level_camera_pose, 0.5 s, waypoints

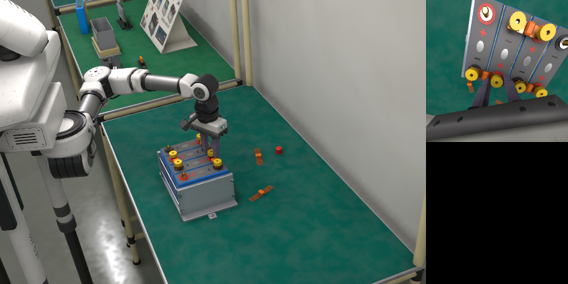R -91 1004 1413, -1 100 -1, -78 0 63, 30. Base. Camera 1160, -5 57 82, 100 8 0
R477751603499600499422500563030 B500500500

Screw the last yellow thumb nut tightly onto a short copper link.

R477751603500600499409500460030
